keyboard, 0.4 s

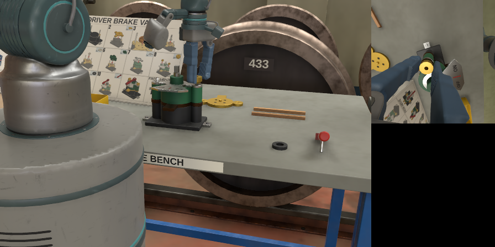R 23 261 1108, -1 100 0, -76 -1 -65, 28. Camera 1251, 0 33 94, 100 -1 0

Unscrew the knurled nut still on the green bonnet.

> d11 s3 q50 x12
